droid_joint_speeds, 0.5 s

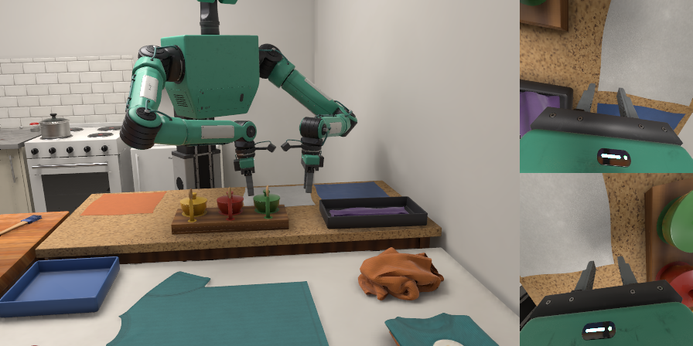R joints 63 31 -101 123 -128 79 42, 370 -58 58, 6 7 -100, 82 -57 1, 43. L joints 43 32 -66 107 56 -94 120, 482 106 61, -4 -8 -100, -82 57 -1, 42. Torso joints 789. Base. Camera 1605 -915 503, -78 57 -25, 59 80 -3

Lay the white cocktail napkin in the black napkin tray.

[-0.11, -0.02, -0.05, -0.13, -0.12, -0.08, 0.00, 0.61, -0.08, -0.02, -0.05, -0.11, -0.09, 0.12, -0.07, 0.61, 0.000, 0.000, 0.000, 0.000]
